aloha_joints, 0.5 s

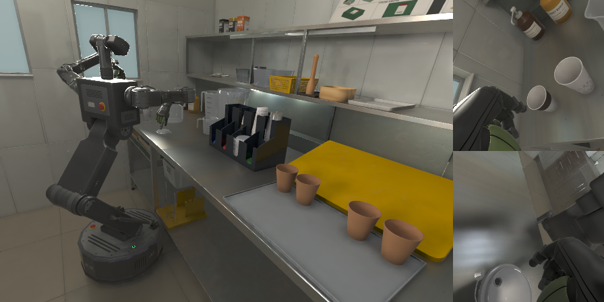R joints 89 16 -99 81 122 -103 -138, 387 -57 47, -7 14 -99, -94 -35 2, 55, tips 15 -1 124, 15 94 126, 6 43 74, -10 40 66, -21 39 59. L joints 128 74 -100 93 85 -81 10, 487 451 297, 3 17 -99, -100 9 -1, 69, tips 15 12 123, 15 -101 125, 6 -43 74, -9 -41 66, -21 -39 59. Torso joints 389. Base. Camera -902 -1153 512, 85 39 -36, 44 -90 6
[2.236, 1.289, -1.745, 1.630, 1.481, -1.418, 0.178, 0.72, 0.015, 0.012, 0.123, 0.015, -0.101, 0.125, 0.006, -0.043, 0.074, -0.009, -0.041, 0.066, -0.021, -0.039, 0.059, 1.549, 0.280, -1.723, 1.411, 2.134, -1.800, -2.402, 0.58, 0.015, -0.001, 0.124, 0.015, 0.094, 0.126, 0.006, 0.043, 0.074, -0.010, 0.040, 0.066, -0.021, 0.039, 0.059, 0.389, 0.000, 0.000, 0.000]

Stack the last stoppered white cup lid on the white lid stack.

[2.236, 1.289, -1.745, 1.630, 1.481, -1.418, 0.178, 0.72, 0.015, 0.012, 0.124, 0.015, -0.105, 0.124, 0.006, -0.044, 0.074, -0.009, -0.040, 0.065, -0.021, -0.039, 0.059, 1.525, 0.266, -1.728, 1.400, 2.116, -1.783, -2.404, 0.58, 0.015, -0.001, 0.124, 0.015, 0.094, 0.126, 0.006, 0.044, 0.074, -0.010, 0.041, 0.066, -0.021, 0.039, 0.059, 0.389, 0.000, 0.000, 0.000]
